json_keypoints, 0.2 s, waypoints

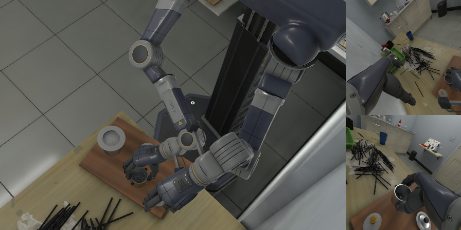R 506 141 100, 33 11 -94, 73 -66 18, 50, tips 15 14 124, 23 79 125, 6 79 125, -9 40 61, -21 40 55. L 529 291 364, 4 -6 -100, -99 13 -5, 96, tips 15 12 123, 23 -106 124, 6 -106 125, -10 -40 66, -22 -39 60. Base. Camera 758 473 1363, -34 -31 -89, -79 60 9
{"right": {"points": [466.5, 128.0, 212.7, 479.9, 164.2, 93.8, 531.2, 117.7, 106.2], "thumb": [14.9, 13.8, 124.4], "index": [23.5, 79.2, 125.3], "middle": [6.0, 79.0, 125.1], "ring": [-9.4, 40.5, 60.6], "little": [-20.8, 40.2, 54.5]}, "left": {"points": [523.6, 297.9, 483.7, 471.0, 298.3, 361.2, 586.0, 283.4, 366.8], "thumb": [15.1, 12.3, 123.0], "index": [23.2, -105.5, 124.3], "middle": [6.1, -106.2, 125.3], "ring": [-9.8, -40.5, 65.9], "little": [-21.6, -38.7, 59.8]}, "base": [0.0, 0.0, 0.000]}

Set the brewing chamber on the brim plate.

{"right": {"points": [471.4, 121.9, 240.9, 482.5, 154.0, 122.5, 528.4, 123.7, 131.7], "thumb": [15.4, 28.4, 122.5], "index": [22.6, 72.3, 124.7], "middle": [5.9, 70.6, 123.3], "ring": [-10.4, 40.4, 57.6], "little": [-20.8, 40.2, 52.5]}, "left": {"points": [523.4, 297.8, 483.8, 470.9, 298.4, 361.2, 585.8, 283.5, 366.9], "thumb": [15.0, 11.9, 123.1], "index": [23.1, -105.6, 124.2], "middle": [6.2, -106.2, 125.3], "ring": [-9.8, -40.6, 65.8], "little": [-21.5, -38.7, 59.7]}, "base": [-0.1, 0.0, 0.000]}
